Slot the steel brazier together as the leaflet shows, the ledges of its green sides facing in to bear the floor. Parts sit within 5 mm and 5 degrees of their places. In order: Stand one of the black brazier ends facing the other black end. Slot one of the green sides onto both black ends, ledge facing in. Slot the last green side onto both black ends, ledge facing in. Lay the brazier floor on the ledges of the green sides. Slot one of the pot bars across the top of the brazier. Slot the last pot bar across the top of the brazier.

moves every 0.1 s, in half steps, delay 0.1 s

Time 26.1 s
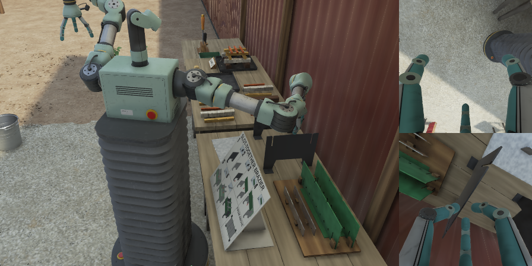C533 R606710585500600500490500599027t500479646i518511646m481511646e576655522 L339625682500600500598500482142t500582647i571459647m429459647e399591656

R497546496t500504500i497498500m503498500
R497544496i498499501m502499501
R498534495t500504501i497498501m503498501e498518504
R498524495t500504500i496498500m504498500
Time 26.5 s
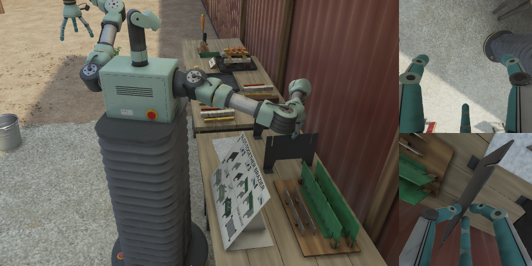C533 R606717585500600500490500599019t500483646i515508646m485509646e575657522 L339625682500600500598500482142t500582647i571459647m429459647e399591656

R498512495t500504500i495498500m504498500
Rt500505500i495497500m505497500
Rt500504500i496497500m504498500
Rt500505500i495497500m505497500
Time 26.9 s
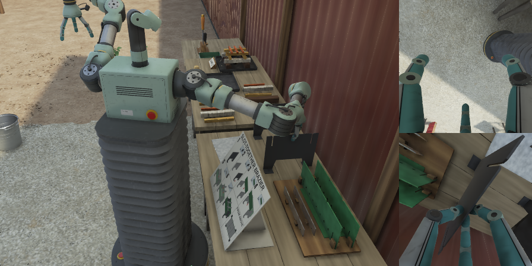C533 R606720585500600500490500599008t500488647i510506647m489506647e575659521 L339625682500600500598500482142t500582647i571459647m429459647e399591656

Rt500500499i500500499m505497500
Rt500499499m505497499
Rt500506497i493495496m506496496
Rt500517492i480487487m517489487
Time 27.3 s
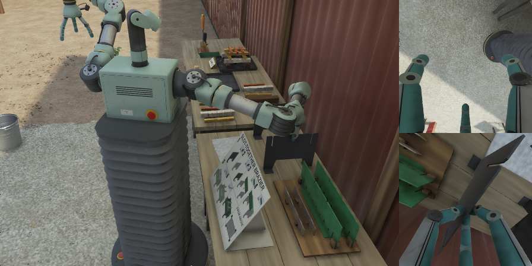C533 R606720585500600500490500599005t500488646i509506647m493505648e575659521 L339625682500600500598500482142t500582647i571459647m429459647e399591656

Rt500525485i470482476m527483475
Rt500527482i469481472m530481471
hold
R496492498
R498488499
R499484497
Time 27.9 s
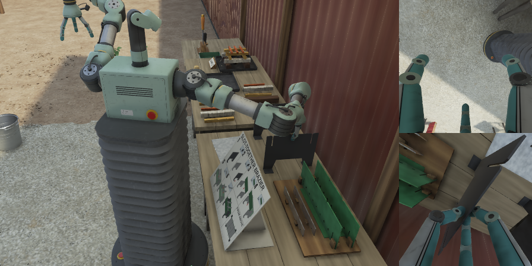C533 R606720584500600500490500599000t500492646i505505645m495505646e574660521 L339625682500600500598500482142t500582647i571459647m429459647e399591656

R504480497
R510478498501498498500
R515478497501496498500
R520480497501494498500
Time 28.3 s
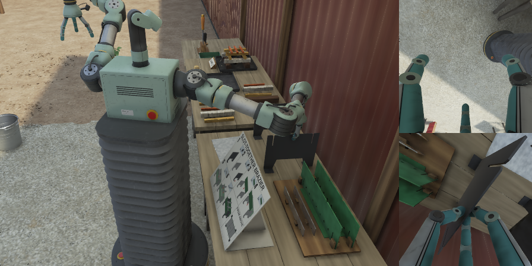C533 R608719584500600500489500599000t500492646i505505645m495504646e575659521 L340625682500600500598500482142t500582647i571459647m429459647e399591656

R525478495500494500500
R527482496500494500500
R525484495500494500500
R521488495
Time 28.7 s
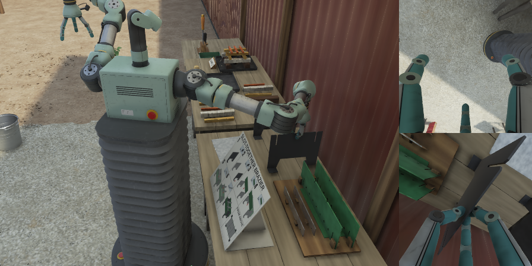C533 R612717584500600500486500599000t500492646i505504645m495504646e575657522 L339625682500600500598500482142t500582647i571459647m429459647e398591656

R518490496
hold
R506490497500498500500
hold
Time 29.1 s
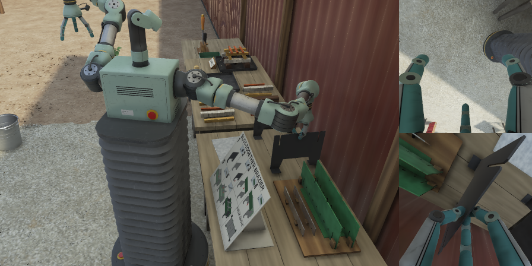C533 R615717583500600500485500599000t500492646i505504645m495504646e576656523 L340625682500600500598500482142t500582647i571459647m429459647e398591656

hold
hold
hold
R496490498501500498500
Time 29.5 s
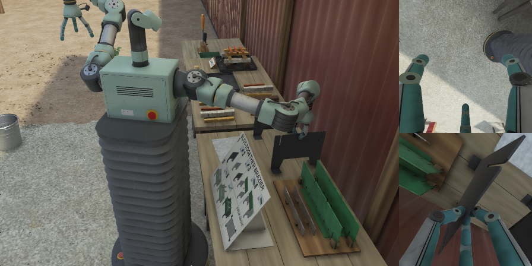C533 R615717583500600500484500599000t500492646i505504645m495504646e576656524 L340625682500600500598500482142t500582647i571459647m429459647e398591656

R497492496
hold
R498494495
R498496495
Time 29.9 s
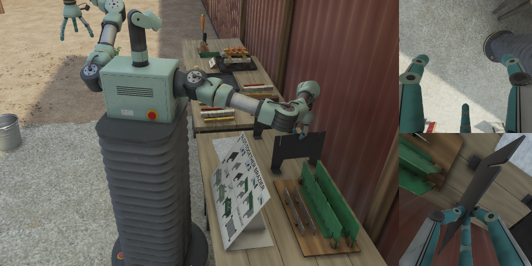C533 R615718583500600500484500599000t500492646i505504645m495504646e576656523 L339625682500600500598500482142t500582647i571459647m429459647e398591656

R498496495
R497496496
R496496498
R496498498
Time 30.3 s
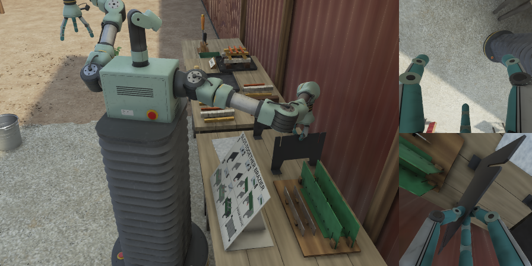C533 R615719583500600501484500599000t500492646i505504645m495504646e576657523 L340625682500600500598500482142t500582647i571459647m429459647e398591656

R496504498t500520488i477485481m523485481
R496506498t500507497i491494495m509495495e500508504
R496504498t500499500i501500500m499500500e503506508
R496502498500498500500t500498500i502501500m498501500e501510507
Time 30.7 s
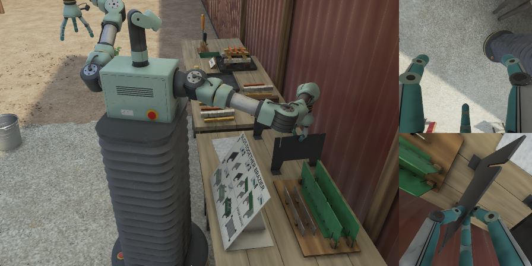C533 R615720583500600501484499599000t500491647i505505646m494505646e576657523 L339625682500600500598500482142t500582647i571459647m429459647e398591656

Rt500497499i503501499m498501499e502504505
R497502501t500496499i503501499m497501499
R497498501t500489500i511505500m489505500
R496482503t500491501i513505501m487505500
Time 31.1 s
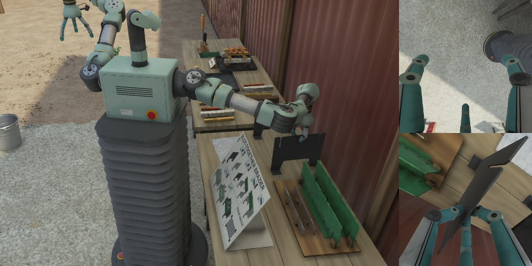C533 R615720583500600501483499599008t500487646i508507645m491507646e576658524 L339625682500600500598500482142t500582647i571459647m429459647e399591656

R496462500
R496434500i504501501m496501501
R496418500m500500501
R497414501
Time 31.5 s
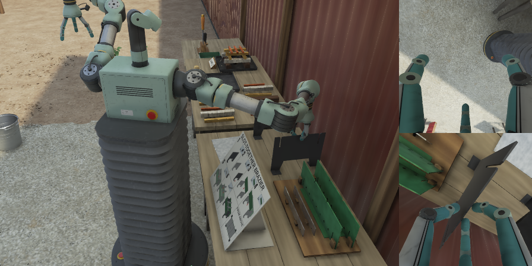C533 R615715583500600501483499599029t500479647i519511646m480511646e576657524 L339625682500600500598500482142t500582647i571459647m429459647e399591656

R498424499
R498448499
hold
R496486498
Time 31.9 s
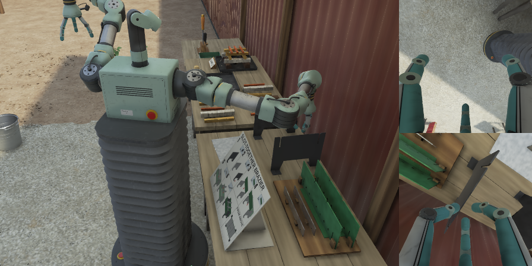C533 R615705584500600501483499599027t500479647i519511647m481511647e577652524 L339625682500600500598500482142t500582647i571459647m429459647e399591656

hold
hold
hold
R499500477500492500500e494508490
R501506451498482499500e485510472
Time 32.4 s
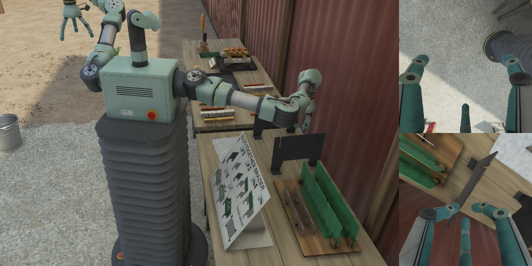C533 R615704584500600501483499599027t500479647i519511647m481511647e577652524 L339625682500600500598500482142t500582647i571459647m429459647e399591656

R503516413498464499500e472514447
R503524382500446500500
R505528358500428500500
R506530347500416500500
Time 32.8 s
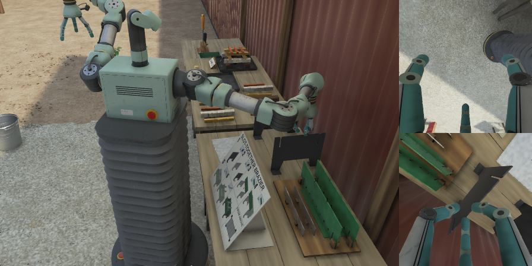C533 R615707574500600500470500595027t500479647i519511647m481511647e574653517 L339625682500600500598500482142t500582647i571459647m429459647e399591656

R506528347500408500500e444488417
R506528352498402499500e443486423
R506528354500400500500e446484431
R506528354499400497500e448482436
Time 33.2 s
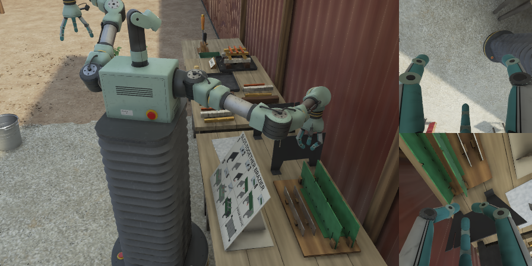C533 R617711552500600500432499573027t500479647i519511647m481511647e565652504 L339625682500600500598500482142t500582647i571459647m429459647e399591656

R507530350500400500500e452482445
R506530347501402498500e454484451
R507532345500408500500e456488459
R506536350499420497500
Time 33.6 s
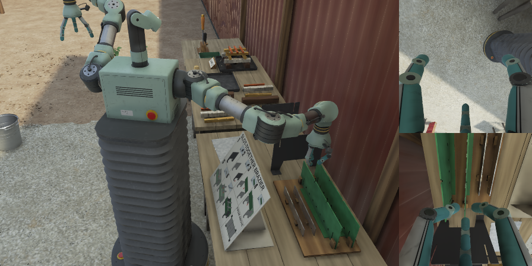C533 R618716531500600500405500531027t500479647i519511647m481511647e558650495 L339625682500600500598500482142t500582647i571459647m429459647e399591656

R505542374498438499500
R503544404498456499500
R501532442
hold
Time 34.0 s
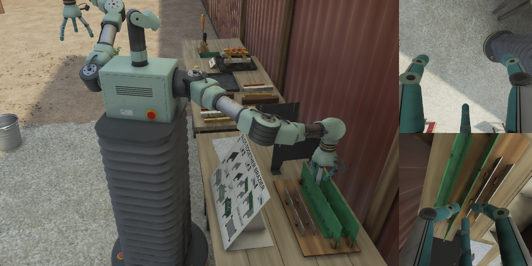C533 R619722511500600500400500495027t500479647i519511647m481511647e553649491 L339625682500600500598500482142t500582647i571459647m429459647e399591657

R498506487
hold
hold
hold
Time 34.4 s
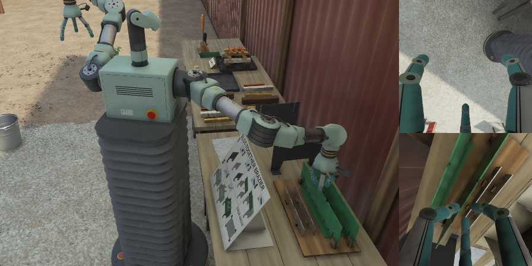C533 R619725507500600500401500490027t500479647i519511647m481511647e553650491 L339625682500600500598500482142t500582647i571459647m429459647e399591657

R498508499
R498520499t500501500m501500500
R498534499t500504498i495497498m505497498
R499544497500498500500t500504500i497498500m503498500
R499546497t500505500i496498500m504498500
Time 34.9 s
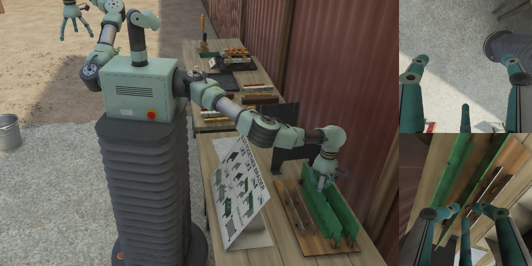C533 R619727507500600500401500490025t500480646i518510646m482510646e553652491 L339625682500600500598500482142t500582647i571459647m429459647e399591657

R501544498i497498501m503498501
R501534498t500504500i496498500m504498500
R501524498t500505500i496498500m504497500
R500512500501500498500i496497500m505497500
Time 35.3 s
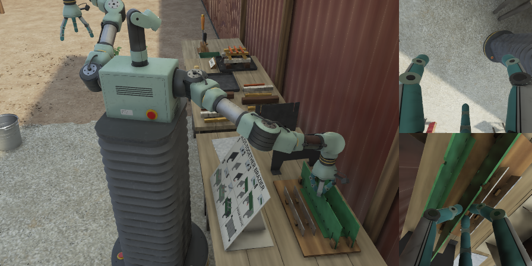C533 R619734507500600500401500489015t500485646i514508647m487508647e554656493 L339625682500600500598500482142t500582647i571459647m429459647e399591657

Rt500505500i496498500m504497500
Rt500505500i496497500m505497500
Rt500499500i495497500m500500499
Rt500499499m499500499
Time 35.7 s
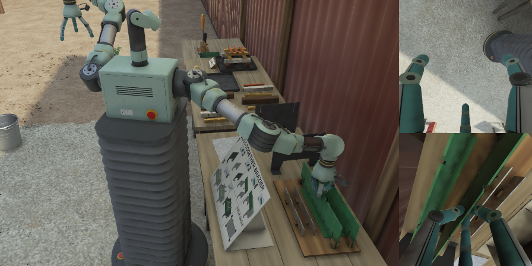C533 R620736507500600500401500489006t500490647i510506647m491506647e554657493 L339625682500600500598500482142t500582647i571459647m429459647e399591657

Rt500502499i496497499m502498499
Rt500514494i487492491m515491492
Rt500523487i476485480m526485481
Rt500528481i470481470m531481472
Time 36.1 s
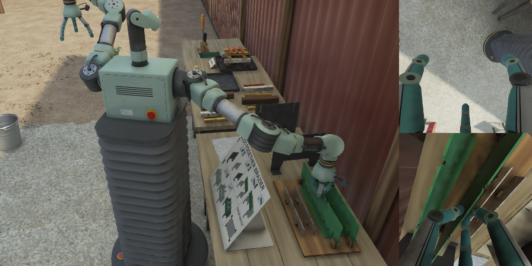C533 R620736507500600500401500489002t500490647i506505647m493505646e554657493 L339625682500600500598500482142t500582647i571459647m429459647e399591657

Ri471481471
R498492499i471482472
R498472499t500526482e497494496
R498444499
R499404502
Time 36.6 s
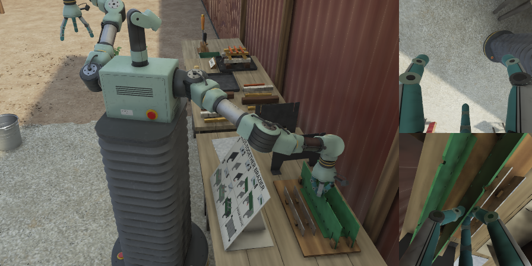C533 R620736507500600500401500489000t500491646i505504646m495504645e554657493 L340625682500600500598500482142t500582647i571459647m429459647e399591657

R496366507
R494334524
R491324543e504398493
R486324561e508408502
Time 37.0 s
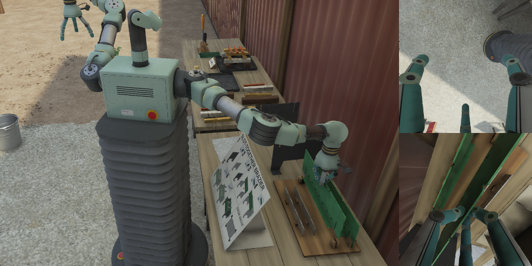C533 R620719509500600500401500489000t500491646i505504646m495504645e553648490 L340625682500600500598500482142t500582647i571459647m429459647e398591657

R478332572e506416505
R471336577e504412509
R460344581e500414509
R442364594e498430508
